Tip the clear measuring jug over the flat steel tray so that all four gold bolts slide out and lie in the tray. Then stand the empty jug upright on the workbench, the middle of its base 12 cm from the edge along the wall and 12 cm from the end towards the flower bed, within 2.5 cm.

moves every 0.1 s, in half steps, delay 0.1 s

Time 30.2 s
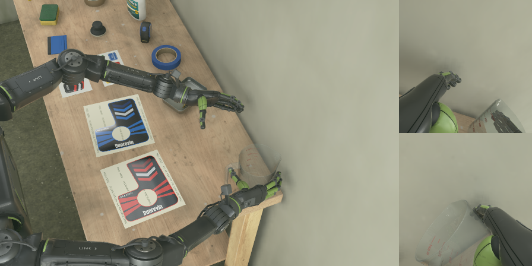C553 R554830461510521597599501490096t514474615i521620615m504621616r488621613l472617592e476789370 L530814501553521418416500446096t515527614i521379614m504378616r488378612l472385594e410785524

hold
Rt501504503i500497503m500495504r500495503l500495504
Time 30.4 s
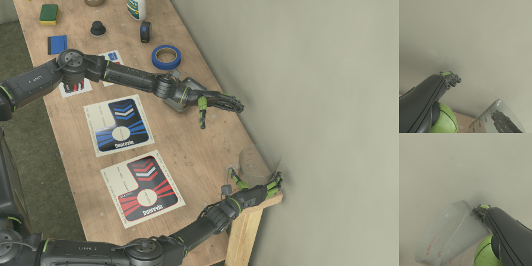C553 R554830461510521597599501490096t514474615i521620615m504621616r488621613l472617592e476789370 L530814501553521418416500446096t515527614i521379614m504378616r488378612l472385594e410785524

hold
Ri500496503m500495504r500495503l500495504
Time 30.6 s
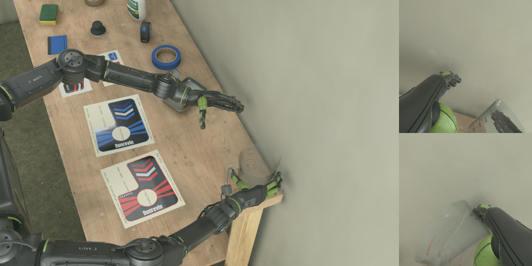C553 R554830461510521597599501490096t515477617i521618617m504617619r488617615l472613596e476789370 L530814501553521418416500446096t515527614i521379614m504378616r488378612l472385594e410785524

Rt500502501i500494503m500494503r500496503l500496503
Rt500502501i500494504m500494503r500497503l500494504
